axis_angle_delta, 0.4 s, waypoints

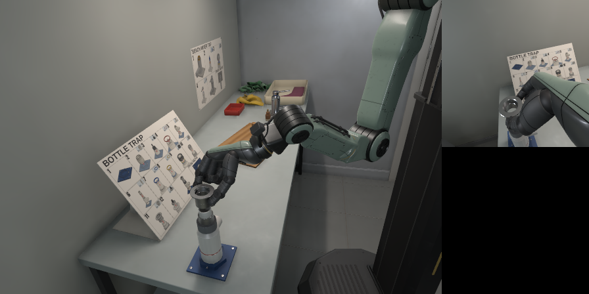R 599 273 222, 48 52 -71, 74 -67 0, 19, tips 19 30 149, 20 82 150, 8 54 76, -13 52 67. Base. Camera 487 779 617, 11 -88 -47, -99 -7 -10

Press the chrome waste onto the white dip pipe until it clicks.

position: 0.0 0.2 -0.6; rotation: 0.81 -0.19 0.56 0.3; gripper: 0.3; thumb: 0.3 2.5 -0.7; index: 0.4 -2.5 -0.8; middle: 0.0 -0.1 0.1; ring: 0.0 -0.1 0.0
